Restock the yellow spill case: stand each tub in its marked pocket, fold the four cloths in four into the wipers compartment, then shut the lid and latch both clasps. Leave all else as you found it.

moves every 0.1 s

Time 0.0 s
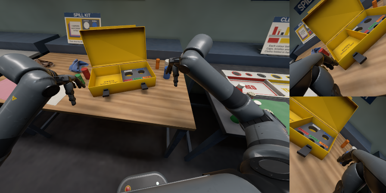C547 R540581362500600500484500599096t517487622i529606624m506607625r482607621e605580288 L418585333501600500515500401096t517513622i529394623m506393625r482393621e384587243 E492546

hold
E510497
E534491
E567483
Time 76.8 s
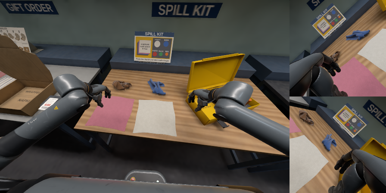C548 R569607328501600501488500599044t517516624i526577625m506577625r487540566e628568232 L445607335500600500477500403052t516488624i527420625m506419624r487460567e382585246 E503548

hold
hold
hold
L500500500
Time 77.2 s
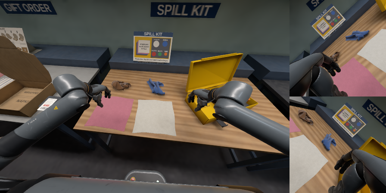C548 R569607329501600501488499599044t517516624i526577625m506577625r487540566e628568233 L445607335500600500477500403052t516488624i527420625m506419624r487460567e382585246 E503548

hold
hold
B500500500 E500501
E496510
E490524
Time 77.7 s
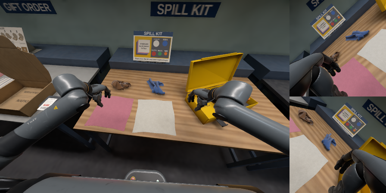C549 R569607329501600501487500599044t517516624i526577625m506577625r487540566e628568233 L444606335500600500478500403052t516488624i527420625m506419624r487460567e382585245 E503549

E487531
E490525
hold
hold
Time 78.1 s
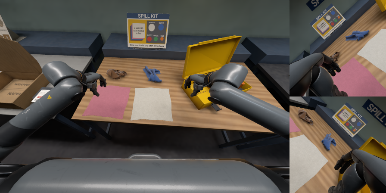C555 R564604333501600501483500599044t517516624i526577625m506577625r487540566e628566240 L440604334500600500482500402052t516488624i527420625m506419624r487460567e381582241 E500555

hold
hold
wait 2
R498503498500501500500t500504500i500497500m500497500 L504503499t500496500i500503500m500503500
R495505496500502500500t500507499i500496499m500496499e497514499 L507506498500499500500t500495500i500505500m500505500
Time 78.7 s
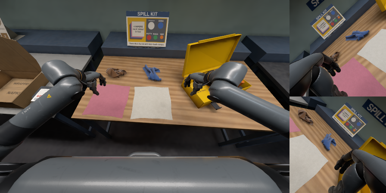C555 R564605333501600501483500599043t517517624i526576625m506576625r487540566e628566240 L440604333500600500482500402050t516487624i527420625m506420624r487460567e381582241 E500555

R494506496501502500500t500503500i500498500m500497500e484550498 L509507497t500495500i500505500m500505500
R495507495500502500500m500499500e466580496 L510508497t500496500i500504500m500504500
R495508494499502500500e457578496 L510508497500499500500m500501500
R494508494500503500500e453564496 L510509497t501490499i500505499m500505499r500500498
